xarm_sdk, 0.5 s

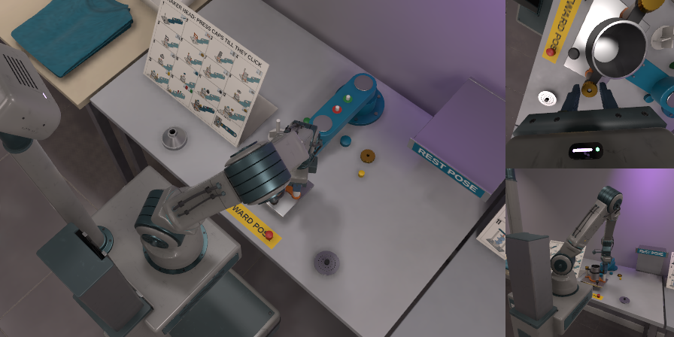R 405 -113 147, -1 0 -100, 81 59 -1, 37. Base. Camera -160 -522 1555, 32 33 -89, 68 -73 -3
arm.set_servo_cartesian([404.9, -112.7, 146.8, -179.5, -0.2, 125.8])
arm.set_gripper_position(287)
base.move(0.0, 0.0, 0.0)

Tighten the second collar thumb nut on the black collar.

arm.set_servo_cartesian([405.1, -112.4, 146.0, -179.8, -0.5, 138.1])
arm.set_gripper_position(148)
